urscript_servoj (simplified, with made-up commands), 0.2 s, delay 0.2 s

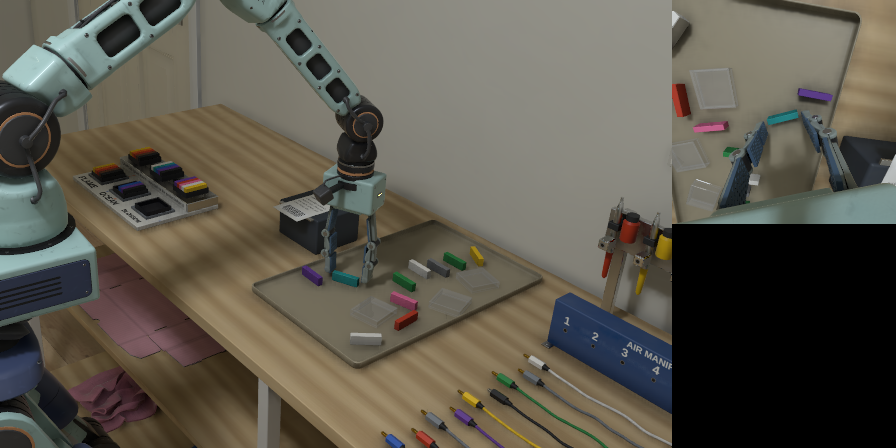R joints -8 55 -17 88 21 40 -46, 583 -33 798, 0 0 -100, -47 88 0, 60. Torso joints 368. Base. Camera -224 -1047 1533, 54 71 -45, 81 -58 6
servoj([-0.1410, 0.9529, -0.2892, 1.5412, 0.3670, 0.6978, -0.8003])
rq_move(144)
set_torso([0.368])
set_base([0.000, 0.000, 0.0000])

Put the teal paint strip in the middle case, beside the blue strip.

servoj([-0.1392, 0.9543, -0.2862, 1.5409, 0.3649, 0.6953, -0.8061])
rq_move(170)
